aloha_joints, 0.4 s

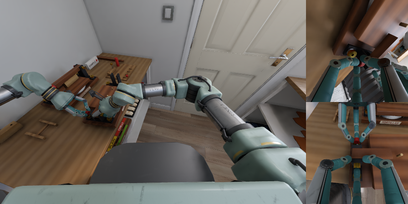R joints 78 -1 -91 100 -137 57 -47, 405 268 106, 12 71 -69, 79 -49 -37, 33, tips 0 -24 147, 21 12 146, -22 12 147. L joints 74 73 -81 92 -88 95 -53, 421 366 84, -10 -58 -81, 82 -51 26, 9, tips 0 17 146, 3 -1 139, -14 -9 146. Torso joints 381. Base. Camera 103 1 551, 64 -1 -77, -1 -100 0
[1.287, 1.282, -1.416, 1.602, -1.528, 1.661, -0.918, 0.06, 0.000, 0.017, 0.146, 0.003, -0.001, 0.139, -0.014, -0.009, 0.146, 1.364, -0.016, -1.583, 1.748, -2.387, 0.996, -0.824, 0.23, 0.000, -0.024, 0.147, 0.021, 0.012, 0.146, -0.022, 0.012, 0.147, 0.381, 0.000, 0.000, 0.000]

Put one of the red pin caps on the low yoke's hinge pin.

[1.281, 1.282, -1.409, 1.650, -1.533, 1.628, -0.832, 0.00, 0.000, 0.006, 0.140, 0.002, -0.001, 0.139, -0.003, 0.006, 0.137, 1.361, -0.018, -1.582, 1.744, -2.390, 0.991, -0.823, 0.21, 0.000, -0.025, 0.147, 0.021, 0.012, 0.146, -0.018, 0.010, 0.146, 0.381, 0.000, 0.000, 0.000]
